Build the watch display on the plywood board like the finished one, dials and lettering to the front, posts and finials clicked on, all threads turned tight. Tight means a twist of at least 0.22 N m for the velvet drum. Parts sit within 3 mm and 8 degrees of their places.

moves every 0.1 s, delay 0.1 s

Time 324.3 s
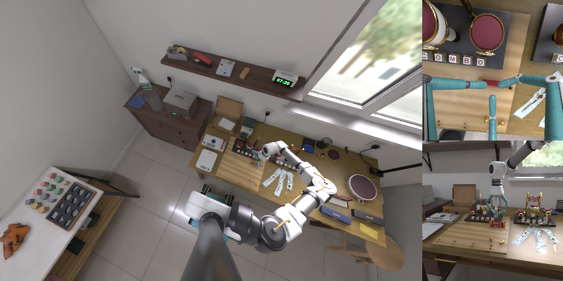C564 R597797340500600499567500426026t500481667i517509667m483510668e628679270

R498512494500504500500
hold
R499499499
hold
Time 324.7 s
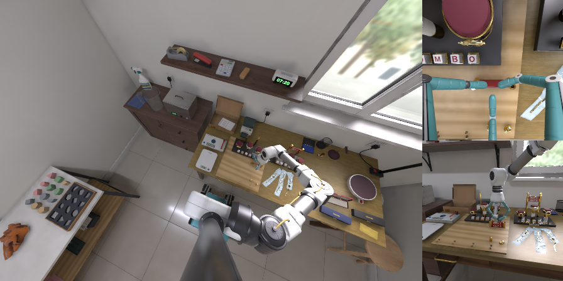C564 R596803337500600500561500421026t500481667i517509667m483510668e627682268

hold
hold
hold
R499499500
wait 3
R499504500e499500501
R499511500
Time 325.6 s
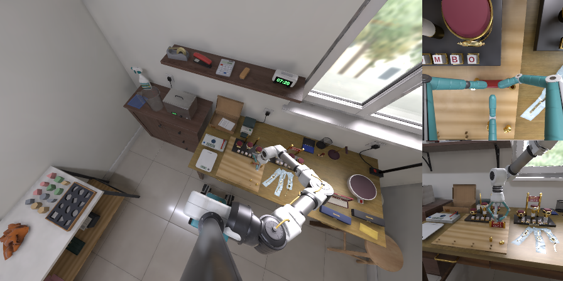C564 R597803337500600500561500421026t500481667i517509667m483510668e627682269

R499515500
R498515499
R499509499501500500500
R499504499
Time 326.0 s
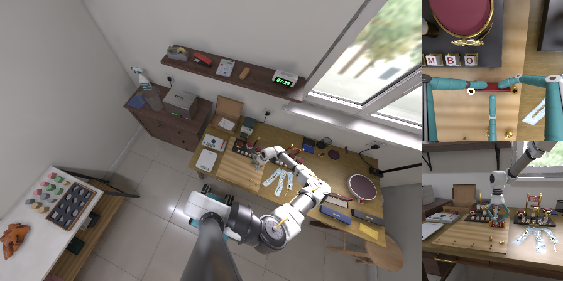C564 R597808337500600499561500421026t500481667i517509667m483510668e625684270

hold
hold
hold
Rt500505500i496498500m505497500
hold
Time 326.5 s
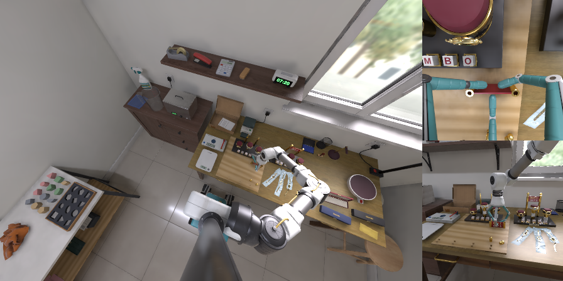C564 R597809337500600500561500421026t500481667i517509667m483510668e625685270

Rt500505500i496498500
Rt500505500i496498500m505497500
Rt500505500i496498500m505497500
Rt500505500i496498500
